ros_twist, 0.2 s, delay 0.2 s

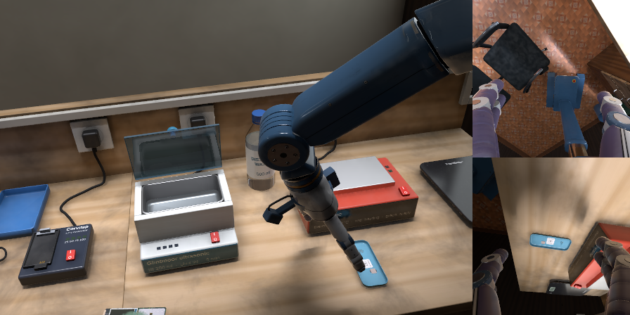R 402 -438 100, -24 -31 -92, 84 -54 -3, 124, tips 0 -71 145, 12 70 147, -12 70 147. L 546 225 291, 0 0 -100, 0 -100 0, 126, tips 0 75 145, 12 -74 147, -12 -74 147. Camera 202 72 623, 51 -65 -56, -81 -59 -6

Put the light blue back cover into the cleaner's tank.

right_twist: {linear: {x: -0.034, y: -0.051, z: -0.048}, angular: {x: -0.13, y: -0.02, z: -0.51}}
right_gripper: {position: 0.124}
right_thumb: {thumb_x: 0.000, thumb_y: 0.000, thumb_z: 0.000}
right_index: {index_x: 0.000, index_y: 0.000, index_z: 0.000}
right_middle: {middle_x: 0.000, middle_y: 0.000, middle_z: 0.000}
left_twist: {linear: {x: 0.000, y: 0.000, z: 0.000}, angular: {x: 0.00, y: 0.00, z: 0.00}}
left_gripper: {position: 0.126}
left_thumb: {thumb_x: 0.000, thumb_y: 0.000, thumb_z: 0.000}
left_index: {index_x: 0.000, index_y: 0.000, index_z: 0.000}
left_middle: {middle_x: 0.000, middle_y: 0.000, middle_z: 0.000}
